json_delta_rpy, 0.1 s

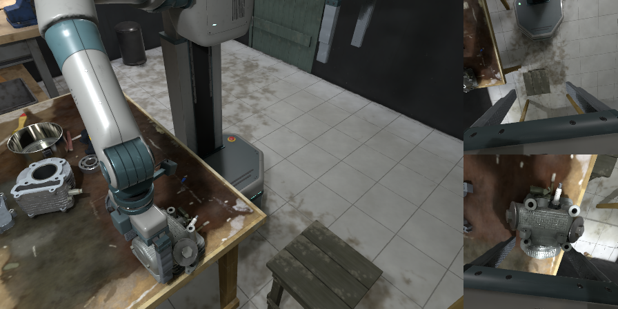R 593 -630 40, 1 -7 -100, 100 7 0, 128. L 616 -73 355, 0 0 -100, 0 100 0, 128. Camera 968 -717 633, -56 49 -67, 65 76 1

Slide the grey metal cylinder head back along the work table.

{"right": {"position": {"x": 0.0, "y": 1.1, "z": 6.6}}, "left": {"position": {"x": 0.0, "y": 0.1, "z": 0.0}}}
